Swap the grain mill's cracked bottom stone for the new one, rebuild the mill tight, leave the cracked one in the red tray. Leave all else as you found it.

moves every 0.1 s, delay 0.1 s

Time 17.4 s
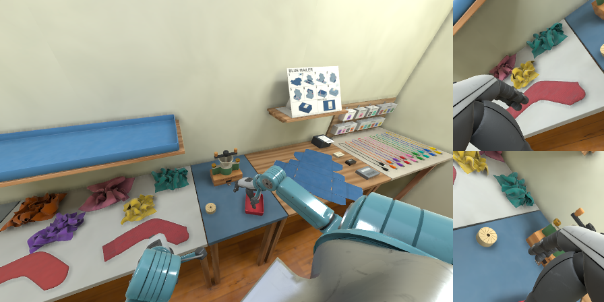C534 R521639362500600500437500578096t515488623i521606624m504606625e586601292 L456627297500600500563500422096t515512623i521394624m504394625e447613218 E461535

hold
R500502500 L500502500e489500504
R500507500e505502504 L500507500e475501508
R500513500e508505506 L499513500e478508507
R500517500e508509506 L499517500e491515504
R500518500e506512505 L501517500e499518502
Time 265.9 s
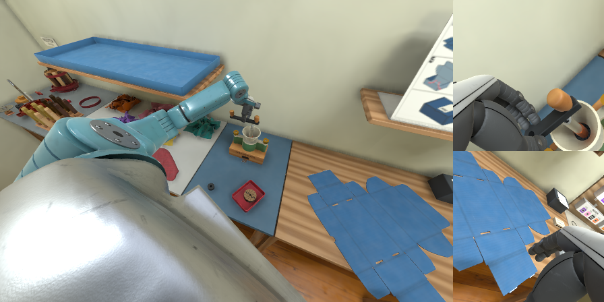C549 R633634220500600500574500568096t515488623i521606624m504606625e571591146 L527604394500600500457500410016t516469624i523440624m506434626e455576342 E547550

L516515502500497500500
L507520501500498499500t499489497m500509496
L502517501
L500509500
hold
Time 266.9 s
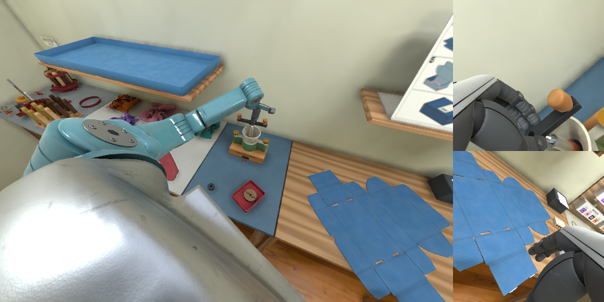C549 R633634219500600500574500568096t515488623i521606624m504606625e571591146 L534613394493600503467501405016t516469624i523440624m506435625e464579340 E547550

L503504500502497503500
L499504500
L499506499
L500506499
L500506500
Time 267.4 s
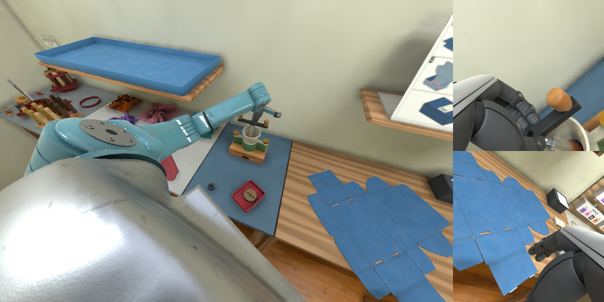C549 R633634220500600500574500568096t515488623i521606624m504606625e571591146 L535614395491599505470502405016t515468623i524440625m506434625e466580340 E547550

hold
hold
L499502499
L499500499
L500498498
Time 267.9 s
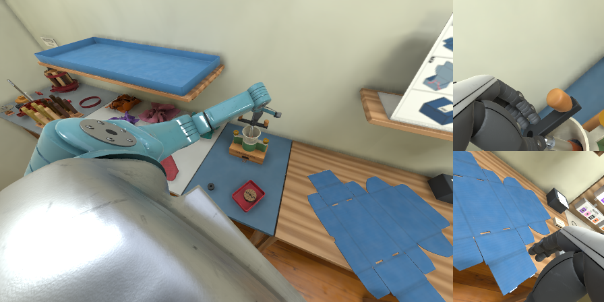C549 R633634220500600500574500568096t515488623i521606624m504606625e571591146 L535614394491599505470502405016t515468623i524440625m506434625e466580339 E547550

L501497496
L501499496t499490498m500511496
L500502498
L500504500
L500505501
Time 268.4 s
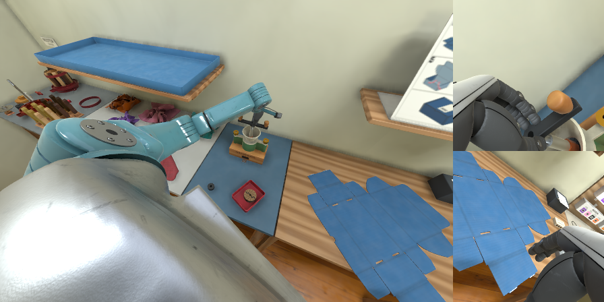C549 R633634220500600500574500568096t515488623i521606624m504606625e571591146 L535614393491599505470502405017t515469624i524440625m506435625e466580339 E547550

L500505500
hold
hold
hold
L500503500
L500506500
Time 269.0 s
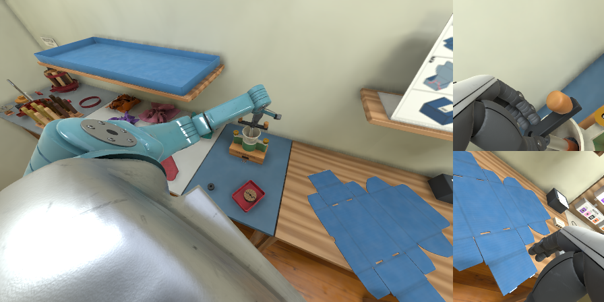C549 R633634220500600500574500568096t515488623i521606624m504606625e571591146 L535615393491599505470502405017t515469624i524440625m506434625e466581339 E547550

L500508500
L499508500
L499508499
L499508499
hold
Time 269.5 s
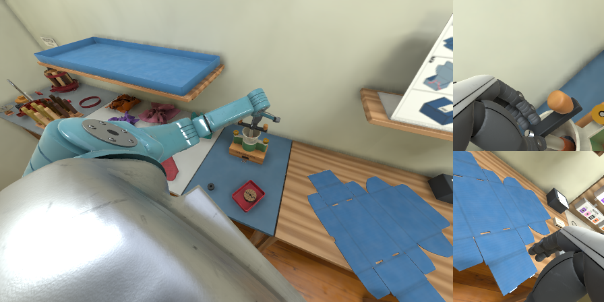C549 R633634219500600500574500568096t515488623i521606624m504606625e571591146 L535619393491599505470502405017t515469624i524440625m506434625e465582338 E547550

hold
hold
L500501500t499495499i500501500m500505498
Lt500501500i500501500m500501500
Li500499500m500499500
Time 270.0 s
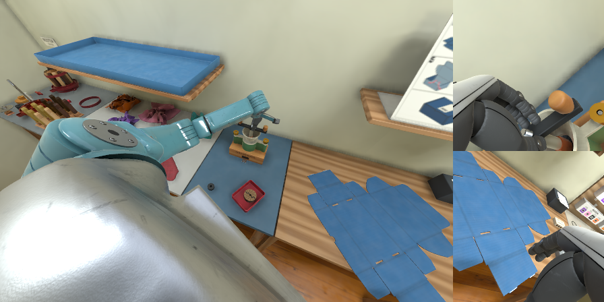C549 R633634220500600500574500568096t515488623i521606624m504606625e571591146 L535620393491599505470502405017t515469624i524440625m506434625e466582338 E547550

Lt500501500i500498500m500499500
Lt500502500i500497500m500498500
L499498500t500499500i500499500m500501500e498497503
L500491500t500506500i500494500m500495500
L499483499t500511500i500487501m500490500
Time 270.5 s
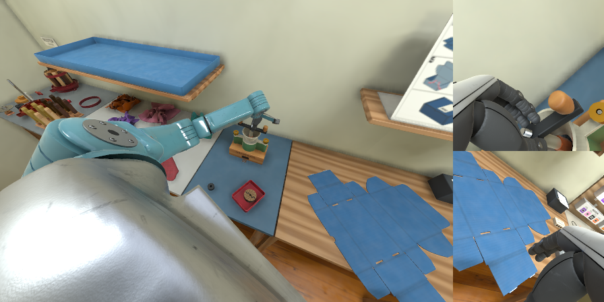C549 R633634220500600500574500568096t515488623i521606624m504606625e571591146 L535620393490599505470502405021t515471624i524437625m506432625e465581339 E547550

L496476495500498500500t500513500i500485501m500488500
L490474490500496499500i500490500m500494500
L480485480500493499500
L471500470499491499500
L467512465499491499500i500499500
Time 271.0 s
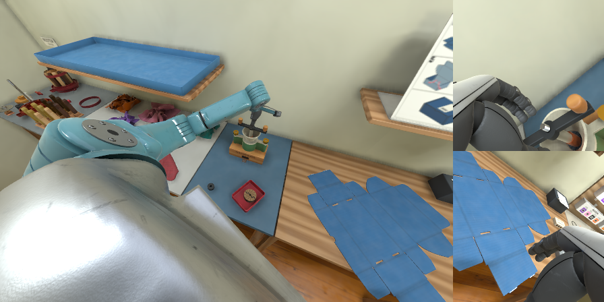C549 R633634220500600500574500568096t515488623i521606624m504606625e571591146 L529610387492600504477502403048t515484624i524422625m506421625e458581338 E547550

L466518465500491498500
L466523466500490499500m501500500e465510485
L467526466499490499500e467508484
L468528467499490499500e469508482
L469528467499490498500
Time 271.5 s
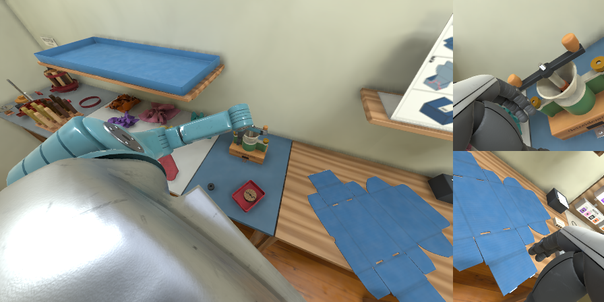C549 R633634219500600500574500568096t515488623i521606624m504606625e571591146 L511621369494600503494502400049t515485624i524421625m507421625e439587330 E547550

L469529468499490499500
L470530468499490499500
L470531469499490499500
L470531469499490498500
L471533470500491498500e477501478
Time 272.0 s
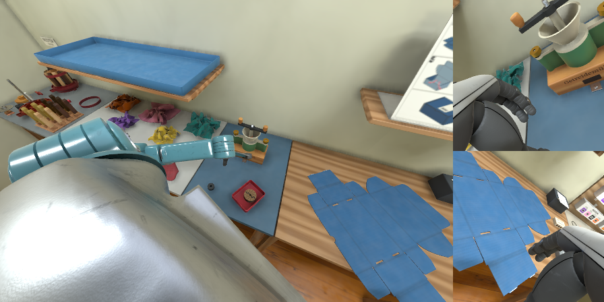C549 R633634219500600500574500568096t515488623i521606624m504606625e571591146 L495636352497600501512501401049t515485624i524421625m507421625e425590318 E547550

L473535471500491499500e481501478
L475536474499491499500
L479536478499491499500
L487531486
L494523494500498500500
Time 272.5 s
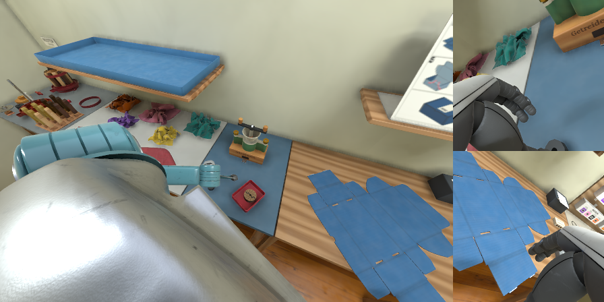C549 R633634220500600500574500568096t515488623i521606624m504606625e571591146 L482655339500600500528500404049t515485624i524421625m507421625e418592307 E547550

L498513499
hold
hold
hold
hold
L501508500
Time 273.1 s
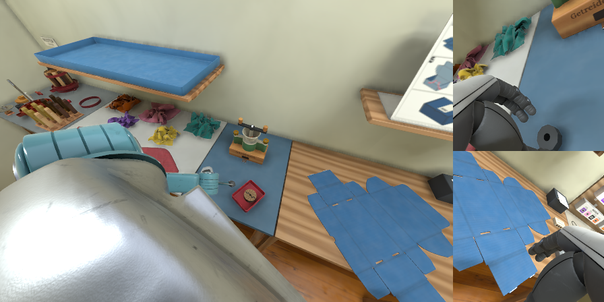C549 R633634220500600500574500568096t515488623i521606624m504606625e571591146 L482660338500600500529500404049t515485624i524421625m507421625e418593305 E547550

L501517500t500497500i500503500m500503500
L500520500t500495500i500505500m500505500
L500518500t500495500i500505500m500505500
L500511500t500496500i500505500m500505500
Lt500496500i500505500m500505500
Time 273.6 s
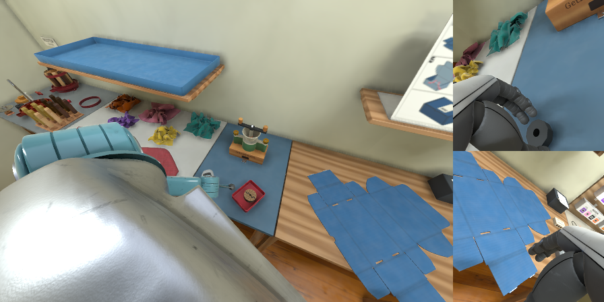C549 R633634220500600500574500568096t515488623i521606624m504606625e571591146 L482668338499600500529500404039t515480624i524426625m507426625e421595303 E547550

Lt500496500i500505500m500505500
L500500500t500496500i500505500m500505500
Lt500496500i500505500m500505500
Lt500499500i500501500m500501500
Lt500494499i500501500m500502499
Lt501489497i499503499m499504498
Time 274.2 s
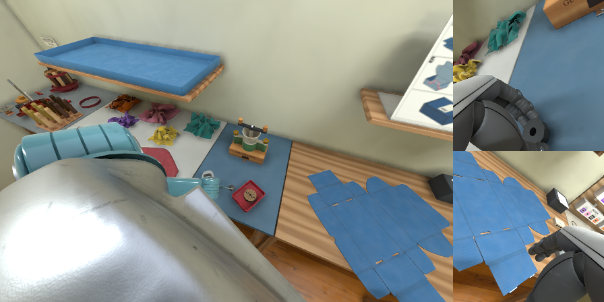C549 R633634220500600500574500568096t515488623i521606624m504606625e571591146 L482668338500600500529500404030t515477625i524432626m507432626e421595303 E547550

Lt501486496i499506498m499506497
L500495500t501488497e498497504
L500486500t501487498i499507499m500508498e496495506
L504476504500501499500t501487497m500507498e495492510
L509466510500505499500
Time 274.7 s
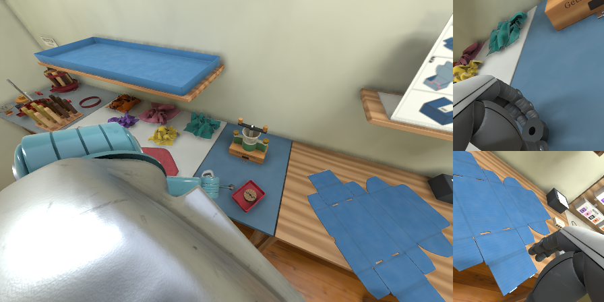C549 R633634220500600500574500568096t515488623i521606624m504606625e571591146 L482664338500600500528500404027t515475624i524433625m506433625e419593306 E547550

L516461518500508500500
L521462524500510501500
L525464528500511500500
L527465530500511500500
L528466531500511500500e516492527
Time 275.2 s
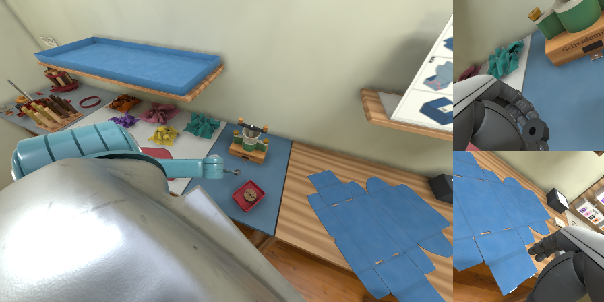C549 R633634220500600500574500568096t515488623i521606624m504606625e571591146 L492645349500600500513500401027t515475624i524433626m506433625e423589317 E547550

L528467531500511500500e517491527
L528468531500512500500
L528469532500512500500
L528469532500511499500
L529470532500511499500
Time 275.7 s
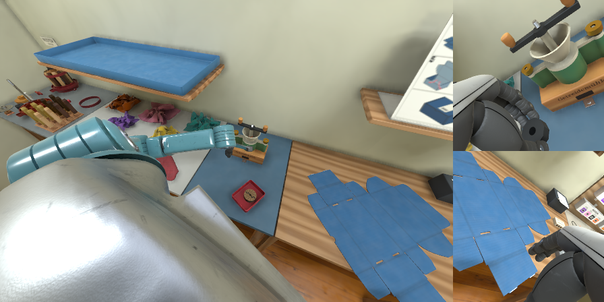C549 R633633220500600500574500568096t515488623i521606624m504606625e571591146 L507627366500600500492500400027t515475624i524433626m506433625e434585329 E547550

L529471532500511500500
L530471533500511500500t500487497i499507498
L530472533500511499500
L530473533501511499500
L529478532501511500500
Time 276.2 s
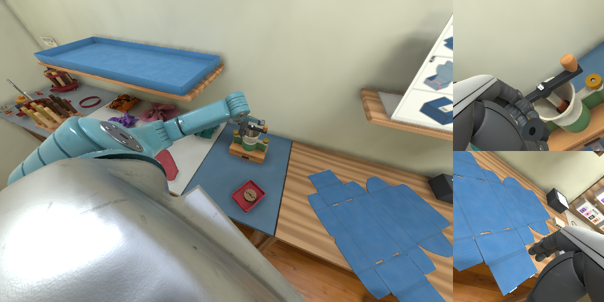C549 R633634219500600500574500568096t515488623i521606624m504606625e571591146 L523612383500600499472499404027t515475624i524433626m506433625e449580338 E547550

L527485530500510500500
L520496523500507499500
L511508513
L504512504
L501507501501500500500
